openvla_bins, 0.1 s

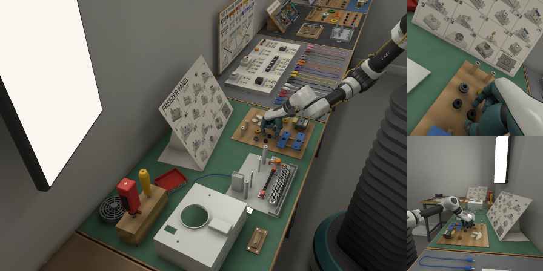R 277 -5 1407, -3 84 55, -89 -27 36, 15, tips 15 26 125, 15 69 126, 6 43 74, -10 40 66, -21 39 59. Base. Camera 927, -3 -76 -64

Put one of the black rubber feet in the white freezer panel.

128 128 128 128 128 128 37 128 130 128 128 125 128 128 128 128 128 128 128 128 128 128 128 128 128
